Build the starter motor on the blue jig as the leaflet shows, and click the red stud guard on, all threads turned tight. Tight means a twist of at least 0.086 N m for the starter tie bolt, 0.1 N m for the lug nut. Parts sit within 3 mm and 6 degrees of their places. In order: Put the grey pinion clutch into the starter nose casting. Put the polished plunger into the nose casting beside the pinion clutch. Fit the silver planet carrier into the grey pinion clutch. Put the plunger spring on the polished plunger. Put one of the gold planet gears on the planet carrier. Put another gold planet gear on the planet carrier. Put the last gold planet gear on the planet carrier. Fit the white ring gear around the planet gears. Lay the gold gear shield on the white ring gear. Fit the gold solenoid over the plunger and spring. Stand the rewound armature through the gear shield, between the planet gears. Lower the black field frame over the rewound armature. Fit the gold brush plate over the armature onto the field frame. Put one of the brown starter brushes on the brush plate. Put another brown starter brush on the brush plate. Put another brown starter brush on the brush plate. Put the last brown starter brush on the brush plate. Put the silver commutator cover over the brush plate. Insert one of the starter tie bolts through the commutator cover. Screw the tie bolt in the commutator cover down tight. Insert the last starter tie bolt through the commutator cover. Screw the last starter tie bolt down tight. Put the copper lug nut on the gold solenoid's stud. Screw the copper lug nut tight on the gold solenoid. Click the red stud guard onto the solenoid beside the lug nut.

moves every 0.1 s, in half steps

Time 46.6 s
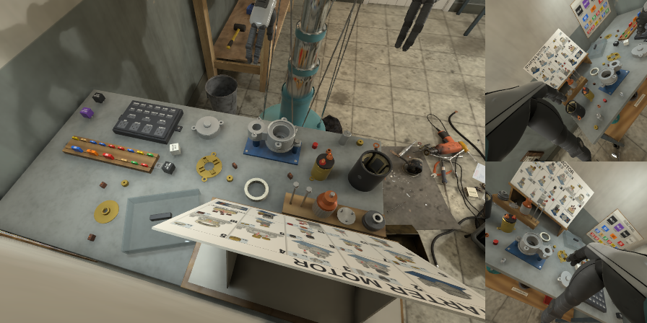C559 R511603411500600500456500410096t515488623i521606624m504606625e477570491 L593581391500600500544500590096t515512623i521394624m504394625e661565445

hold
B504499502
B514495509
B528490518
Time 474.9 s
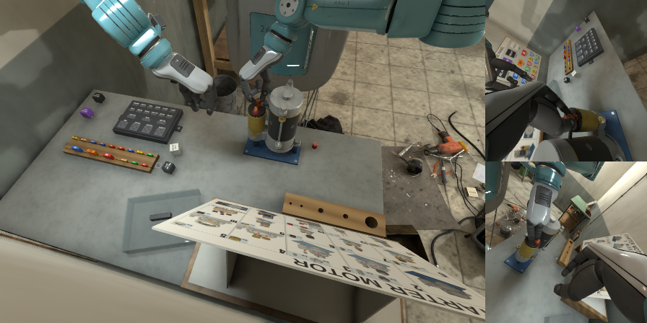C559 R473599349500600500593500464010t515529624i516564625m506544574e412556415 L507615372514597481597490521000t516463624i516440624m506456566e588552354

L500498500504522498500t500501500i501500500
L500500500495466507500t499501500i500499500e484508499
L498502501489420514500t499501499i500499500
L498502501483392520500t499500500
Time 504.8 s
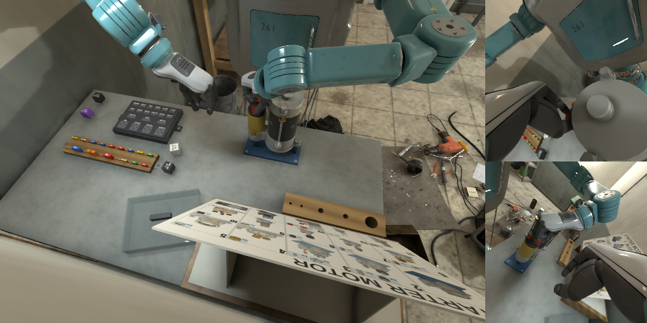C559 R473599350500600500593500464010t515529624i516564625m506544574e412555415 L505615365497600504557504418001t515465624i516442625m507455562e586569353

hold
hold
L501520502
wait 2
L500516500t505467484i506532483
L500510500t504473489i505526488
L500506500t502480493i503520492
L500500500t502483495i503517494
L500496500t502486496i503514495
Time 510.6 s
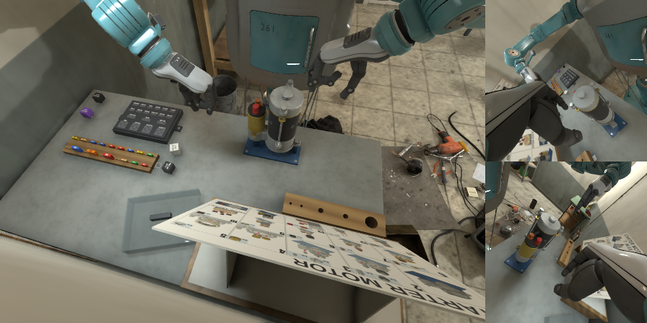C559 R473599349500600500593500464010t515529624i516564625m506544574e412555415 L545585347499600500596501471031t515486625i515421625m506457574e627555364

L615504498501466497500
L589516491499472498500e572514558
L557526489501480497500e545510540
L529524492501488497500
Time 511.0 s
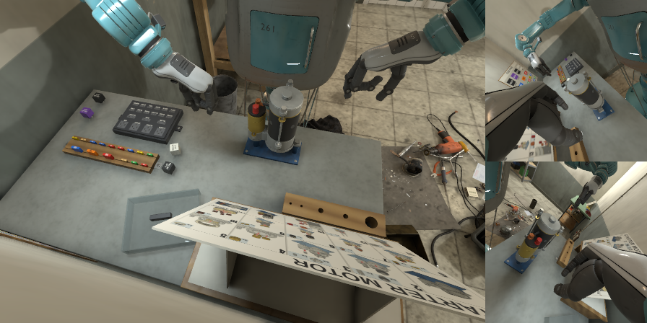C559 R473599349500600500593500464010t515529624i516564625m506544574e412555415 L561588346500600500599500488031t515486625i515421625m506457574e642557376

hold
L502504499500498500500
hold
hold
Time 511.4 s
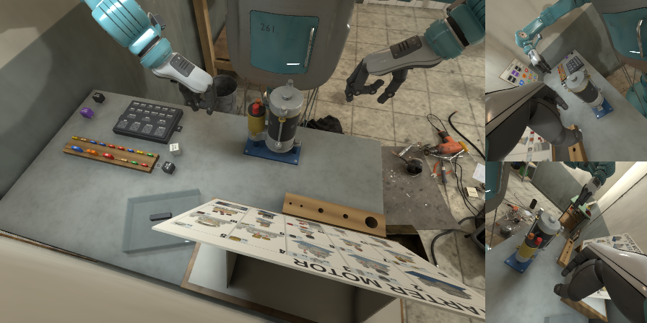C559 R473599349500600500593500464010t515529624i516564625m506544574e412555415 L562590345500600500600500491031t515486625i515421625m506457574e644558377

hold
hold
hold
hold
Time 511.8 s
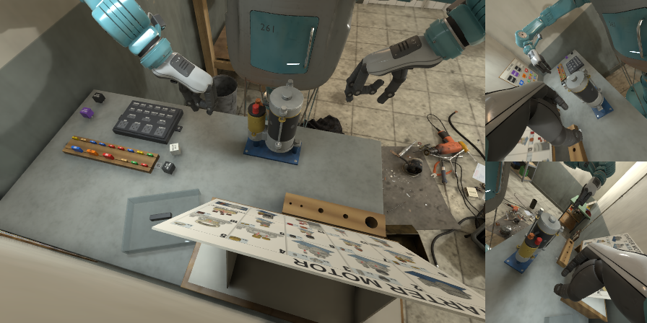C559 R473599349500600500593500464010t515529624i516564625m506544574e412555415 L562590345500600500600500491031t515486625i515421625m506457574e644558377

hold
hold
hold
hold
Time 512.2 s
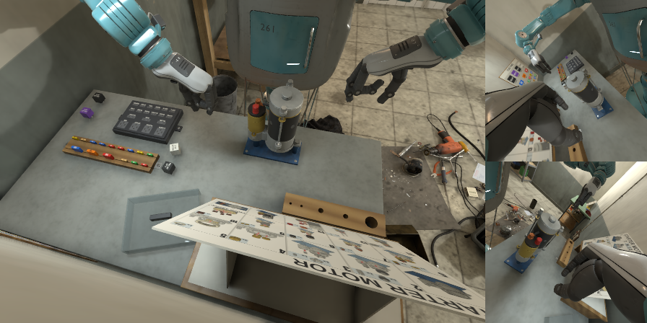C559 R473599349500600500593500464010t515529624i516564625m506544574e412555415 L562590345500600500600500491031t515486625i515421625m506457574e644558377

done
